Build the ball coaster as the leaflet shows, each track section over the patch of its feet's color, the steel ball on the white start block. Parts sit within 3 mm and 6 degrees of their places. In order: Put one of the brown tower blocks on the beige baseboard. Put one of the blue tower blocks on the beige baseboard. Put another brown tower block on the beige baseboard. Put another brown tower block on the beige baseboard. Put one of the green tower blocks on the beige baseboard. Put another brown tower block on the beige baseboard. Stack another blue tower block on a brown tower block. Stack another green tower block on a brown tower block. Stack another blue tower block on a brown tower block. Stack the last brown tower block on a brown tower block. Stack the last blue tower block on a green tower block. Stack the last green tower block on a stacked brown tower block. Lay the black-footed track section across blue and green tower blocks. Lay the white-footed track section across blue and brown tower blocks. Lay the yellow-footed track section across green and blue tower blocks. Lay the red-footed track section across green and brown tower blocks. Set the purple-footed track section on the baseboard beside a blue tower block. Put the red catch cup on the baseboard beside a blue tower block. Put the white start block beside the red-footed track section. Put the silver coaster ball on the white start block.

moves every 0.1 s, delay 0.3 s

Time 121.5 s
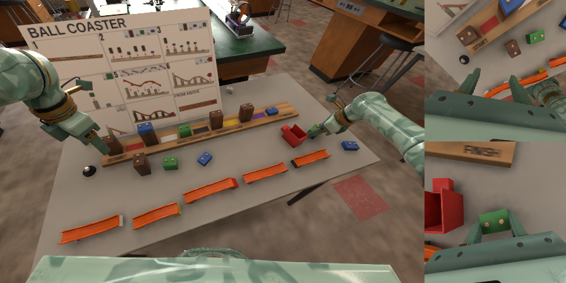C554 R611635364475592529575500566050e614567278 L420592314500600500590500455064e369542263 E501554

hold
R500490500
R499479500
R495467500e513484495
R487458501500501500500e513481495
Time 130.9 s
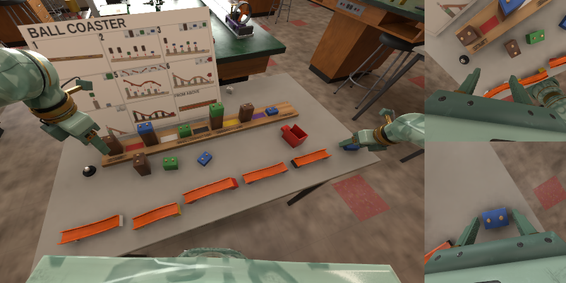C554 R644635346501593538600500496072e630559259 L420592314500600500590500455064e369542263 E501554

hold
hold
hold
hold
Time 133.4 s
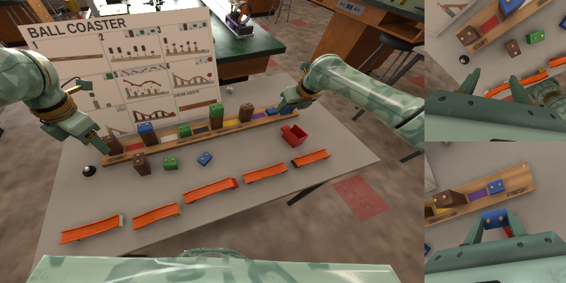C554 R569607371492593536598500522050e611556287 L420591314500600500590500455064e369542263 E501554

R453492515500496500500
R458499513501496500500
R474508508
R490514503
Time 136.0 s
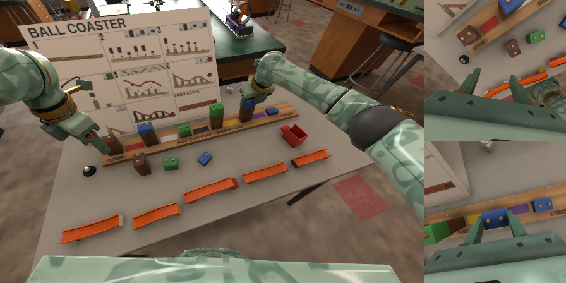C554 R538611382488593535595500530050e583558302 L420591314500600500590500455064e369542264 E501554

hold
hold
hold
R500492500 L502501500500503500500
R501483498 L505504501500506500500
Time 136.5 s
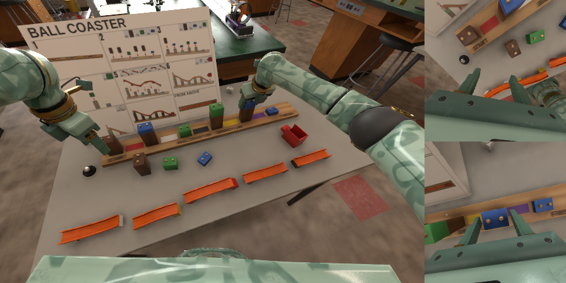C554 R538612382488593535595500531064e583558301 L420592314500600500590500455064e369542263 E501554

R506475491499500499500e514485500 L508506502500510500500
R513470482497500499500 L511508503500513500500
R520474471495499499500 L513510503501515500500
R525482463494499498500 L514510503501517500509
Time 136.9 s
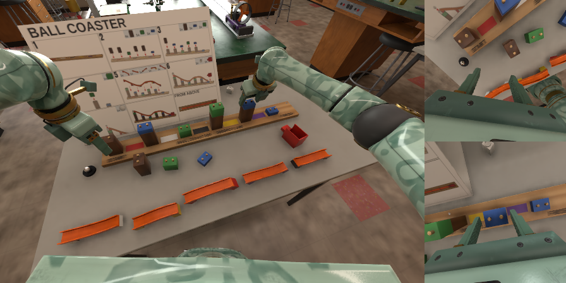C554 R538607381488593535595500531064e584557301 L421593314500600499586500450064e369543264 E501554

R528489459493499498500 L514510503500518500500
R529493457493498498500 L514511504500517500500
R529496457493498498500 L514512504500517500500
R529497456492498498500 L513511504501517500500
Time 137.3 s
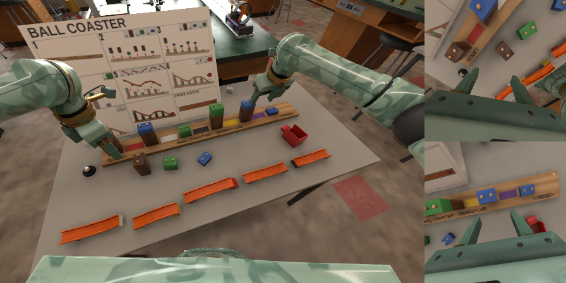C554 R547597368490595529595500532064e597551298 L427597316500600500571500430073e372546269 E501554

R528497456492498498500 L512512503501517500500
R529496456493499498500 L511513503501517499500
R529497457493499497500 L509514503500516499500
R529497456493498497500 L507514502500514500500
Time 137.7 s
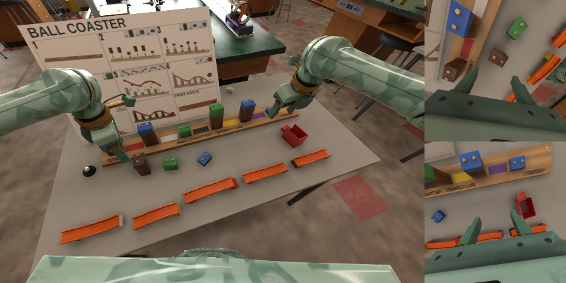C554 R560595349492598520594500535064e612548288 L433603318500600500550500414073e375551273 E501554

R529497456493498498500 L505515501501508500500
R529496457492498498500 L503514500501503500500
R527496459493498498500 L501509499
R525497463494499498500
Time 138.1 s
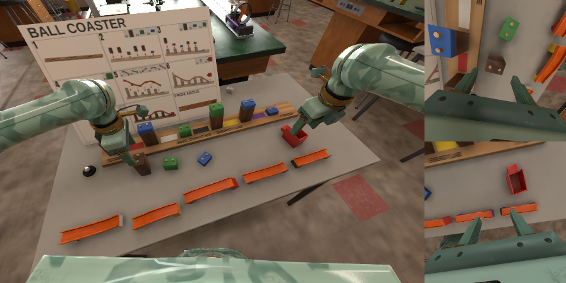C554 R572594329496599511593499538064e625544275 L437609319500600500530500404073e378556276 E501554

R519498471495499498500
R513498481496499498500
R506499491
R502500497
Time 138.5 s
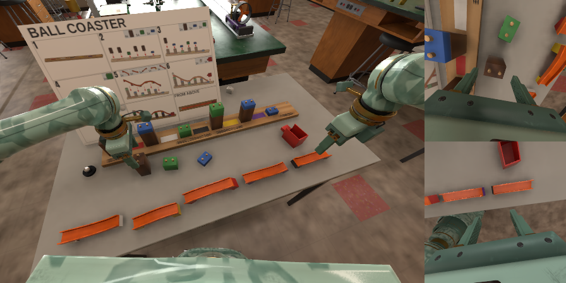C554 R584592313499600503592500540064e633541260 L437613319500600500528500404073e379558276 E501554

hold
hold
L500507500
L500516501499501501500
L500524501
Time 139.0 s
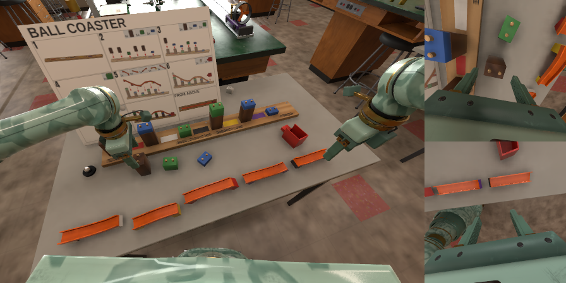C554 R586592309500600500591500540064e635540256 L437613319500600500528500404073e379558275 E501554

L500528501
L500523501
L500516500
L500508499
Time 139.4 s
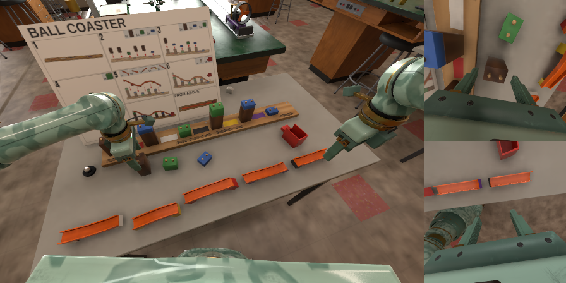C554 R586592309500600500592500540064e635540256 L437619320499600499527499404073e380561276 E501554

L500502499
hold
L499499500500500501463
hold
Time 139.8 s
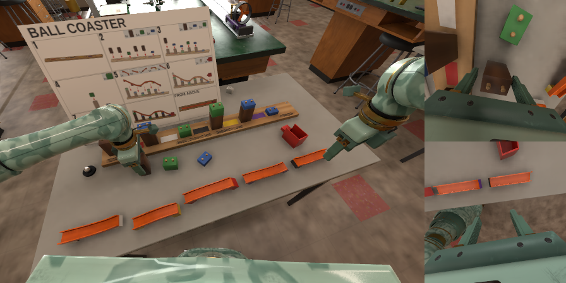C554 R586592309500600500592500540064e635540256 L437627320499600499527499404073e382565275 E501554

hold
hold
hold
hold
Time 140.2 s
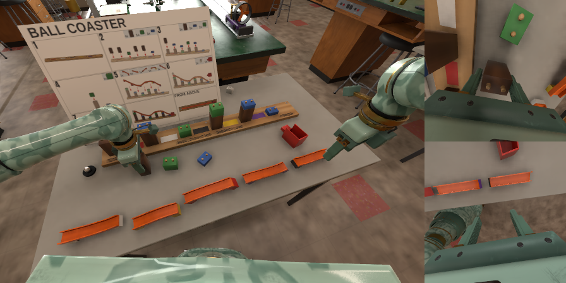C554 R586592309500600500592500540064e635540256 L437627320498600499527500404050e382565275 E501554

L500491499
L500481500
L498471501500498500500
L495465502500495500500
L493471503500489499500
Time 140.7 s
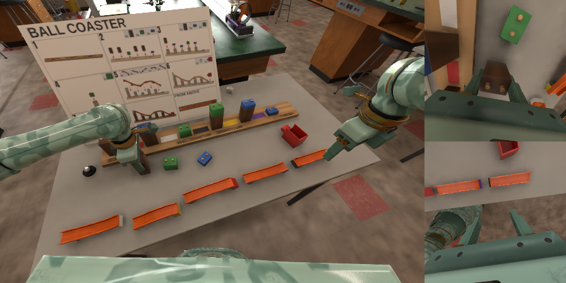C554 R586592309500600500592500540064e635540256 L437625320499600499528500404050e381564275 E501554

L493479503499484500500
L493484503499482500500
L492485504500481500500
L490486505500481500500
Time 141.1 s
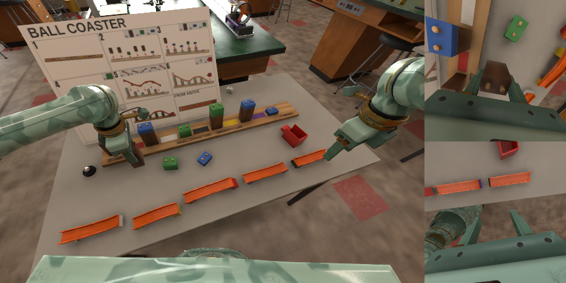C554 R586592309500600500592500540064e635540256 L435612321499600499539500408050e379557276 E501554

L489487505500482500500
L489488506500482500500
L489488506500482500500
L488489506500482500500
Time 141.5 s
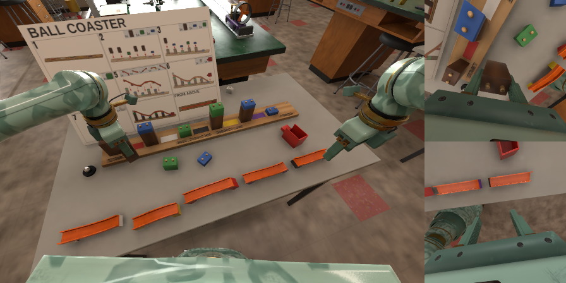C554 R586592309500600500592500540064e635540256 L431606323499600499564500423050e377553276 E501554

L487490506500482500500
L486491507500481500500
L486492508501481500500
L487493507501482500500
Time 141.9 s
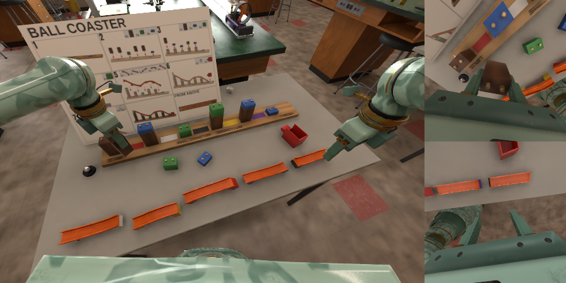C554 R586592309500600500592500540064e635540256 L426601326500600499583500444050e376549275 E501554

L486492507500482500500
L486492507500482500500
L486492507500482500500
L486493507500482500500
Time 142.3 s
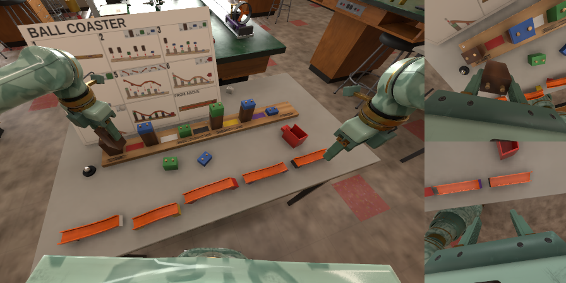C554 R586592309500600500592500540064e635540256 L420597329500600500595500470050e374546273 E501554

L486494508501481500500
L486494508501481500500
L485495507500482500500
L486498507500483500500
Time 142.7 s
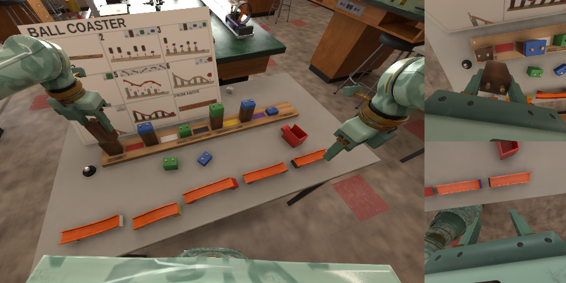C554 R586592309500600500592500540064e635540256 L413594333500600499600500498050e373544272 E501554

L487501507500484500500
L491508505500491501500
L495513502501497501500
L498510501
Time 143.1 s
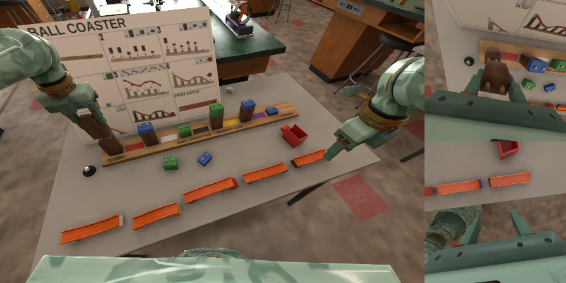C554 R586592309500600500592500540064e635540256 L407593336501600500597500526050e373542272 E501554

R500499499
hold
hold
L500499499
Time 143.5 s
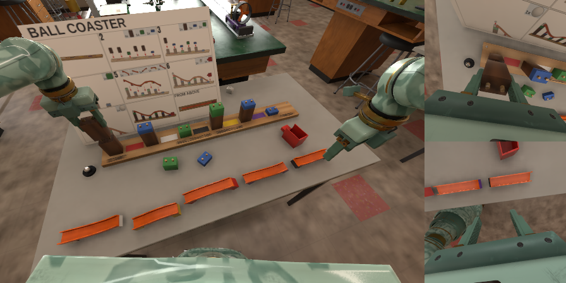C554 R586592309500600500592500540064e635540256 L405598337500600500595500532050e373544272 E501554

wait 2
L500503500498500499500
L500506500497500499500
L500506500
L500505499
L500505499
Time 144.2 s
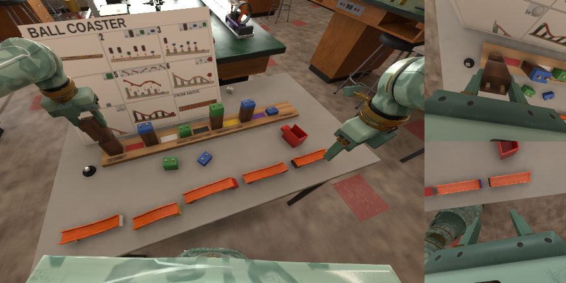C554 R586592309500600500592500540064e635540256 L405598337500600499595500531050e373544272 E501554

L500505500
L500505500
L500504499
hold
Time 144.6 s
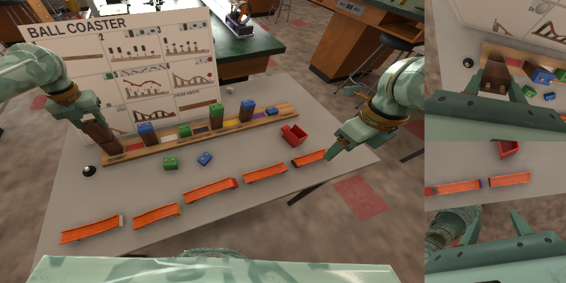C554 R586592309500600500592500540064e635540256 L405601337501600498595500531050e374545273 E501554

hold
hold
L500501500499500500514
hold
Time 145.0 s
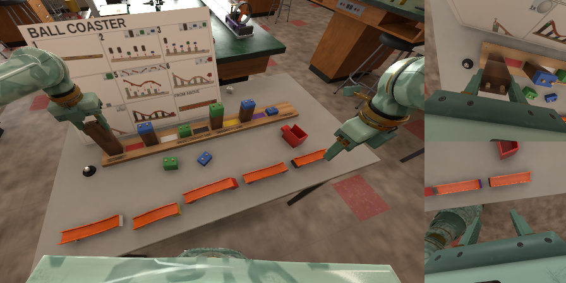C554 R586592309500600500592500540064e635540256 L405603337500600498595500531050e374546273 E501554

hold
hold
hold
hold
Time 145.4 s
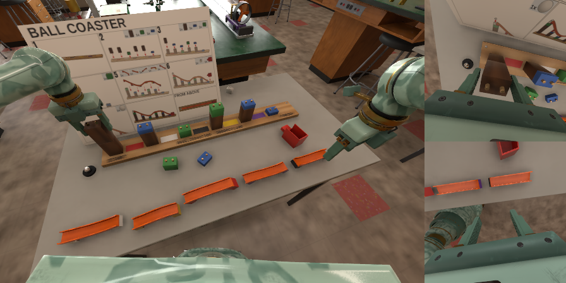C554 R586592309500600500592500540064e635540256 L405603337500600497595501531064e374546273 E501554

L500491499
L500481499
L501469499
L506461499
L519463498500504500500
L533471497500509500500
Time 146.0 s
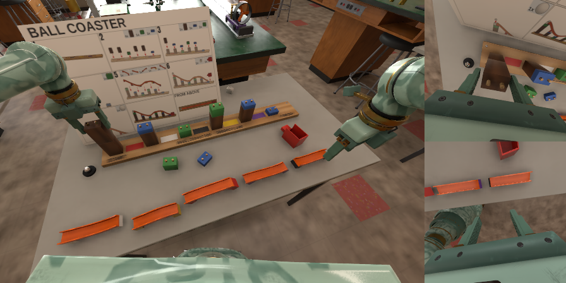C554 R586592309500600500592500540064e635540256 L405599337500600498595501531064e374544273 E501554

L543487496500513500500
L548502495500514500500
L549512495500515500500
L548517496500515500494
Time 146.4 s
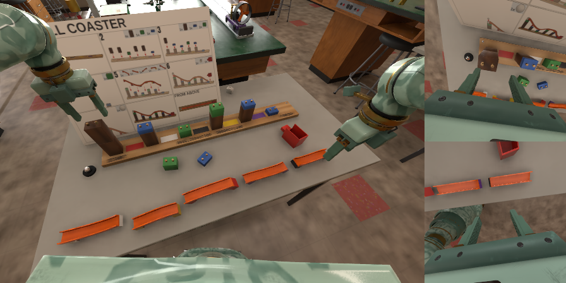C554 R586592309500600500592500540064e635540256 L413584337500600498597500525064e376539276 E501554

L546521496500515499500e521517520
L545523495501515499500e522521518
L545524495501515499500
L544524496500515499500
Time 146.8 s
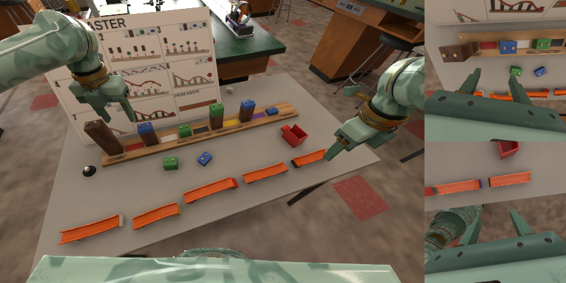C554 R586592309500600500592500540064e635540256 L434588335499600498600501503058e383541286 E501554

L544524496500515499500
L544524496501515499500
L544524496501515500500
L544525495501515500500e535523511
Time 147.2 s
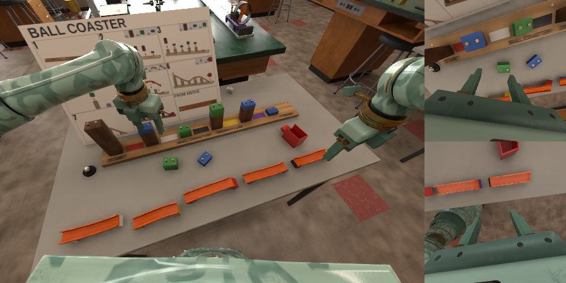C554 R586592309500600500592500540064e635540256 L454599333499600499598500479058e394550294 E501554

L544525496501515499500e536525507
L543525497501514499500
L538527497501514499500
L531529497501512499500
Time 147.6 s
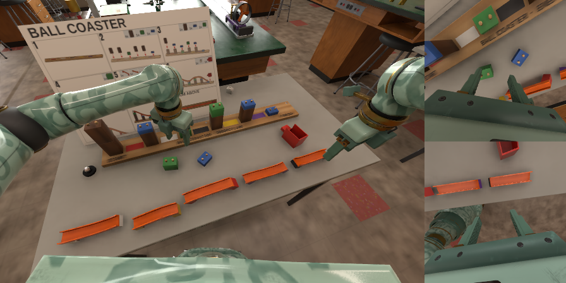C554 R586592309500600500592500540064e635540256 L474610332499600499590500457058e409559301 E501554

L519525498501507499500
L507519499501503500500
L501510500
hold
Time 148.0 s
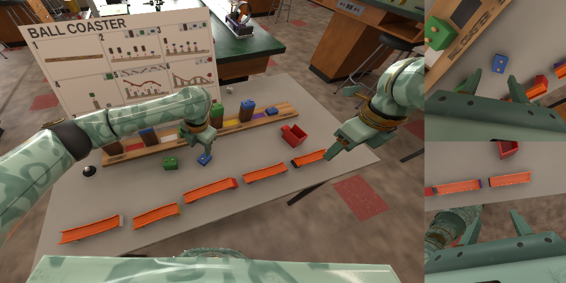C554 R586592309500600500592500540064e635540256 L491622330500600499579500439058e425568302 E501554

L499500500
L499500500
hold
hold
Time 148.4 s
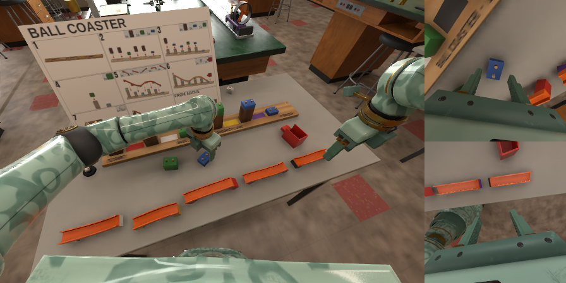C554 R586592309500600500592500540064e635540256 L493628330500600500578500437058e427571301 E501554

L500505500
L499511500
L499516500499500500500
L500518500499500501500
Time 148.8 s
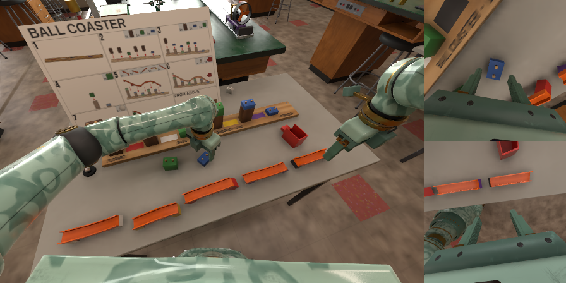C554 R586592309500600500592500540064e635540256 L493628330500600500578500437058e427572301 E501554

L500515499
L499511499
L500506500
hold
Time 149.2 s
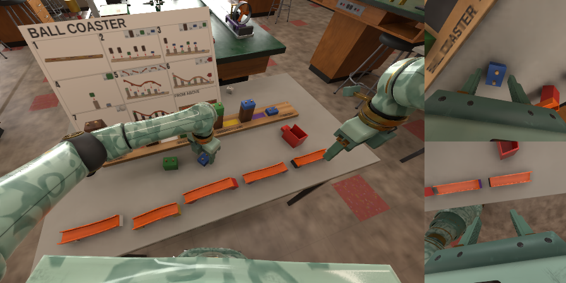C554 R586592309500600500592500540064e635540256 L493635330499600499578500437058e428575299 E501554

hold
L500499499500500500464
hold
hold
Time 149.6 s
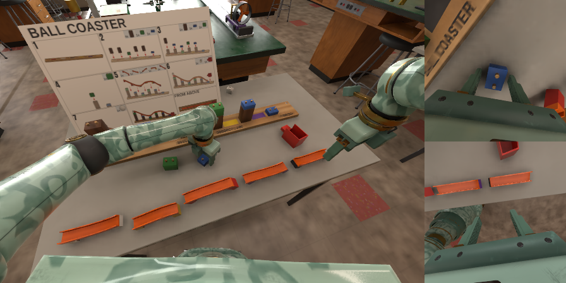C554 R586592309500600500592500540064e635540256 L493638330499600499578500437058e429576298 E501554

hold
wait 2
L499492500
L499484501
L495477507500504500500
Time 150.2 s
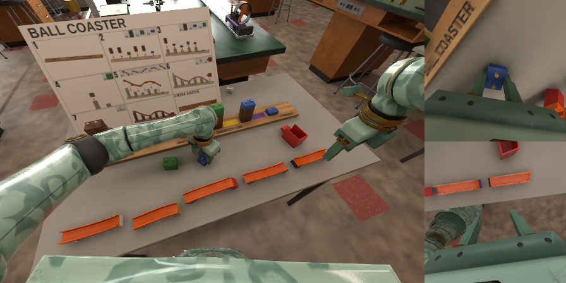C554 R586592309500600500592500540064e635540256 L493638330499600499578500437035e429576298 E501554

L489473514500509500500
L484474520500513500500
L481477525501516500500
L479479528501516500500
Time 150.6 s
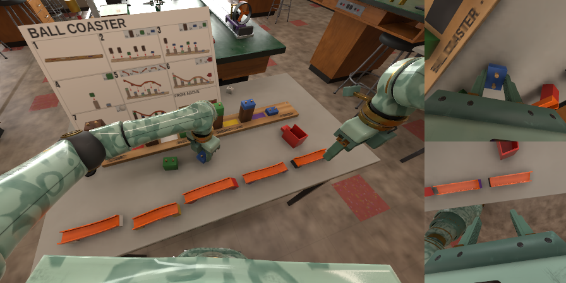C554 R586592309500600500592500540064e635540256 L492631332499600499576500435035e428573300 E501554

L478480529500516500500
L478482529500516500500
L478483529501516499500
L479489528501515500500
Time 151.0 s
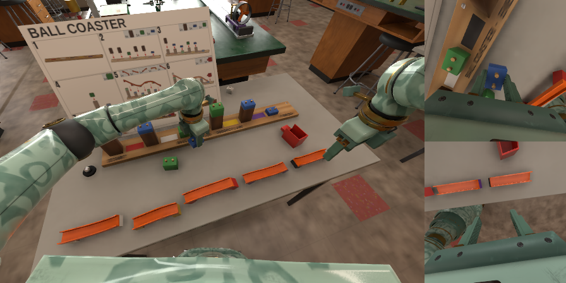C554 R586592309500600500592500540064e635540256 L484621342499600500560500420035e424567302 E501554

L481496526501513500500
L488505516501508500500
L496512506
L500509500
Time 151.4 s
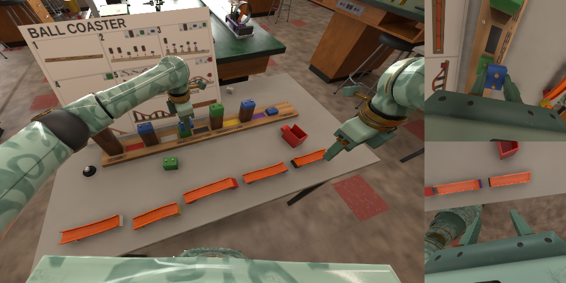C554 R586592309500600500592500540064e635540256 L474614355500600499538499408035e423562304 E501554

hold
hold
L500500500
hold
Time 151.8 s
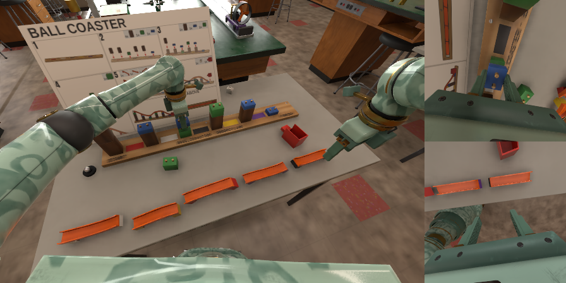C554 R586592309500600500592500540064e635540256 L471617360500600499532499405035e425563304 E501554

hold
L500499499
hold
L500500499
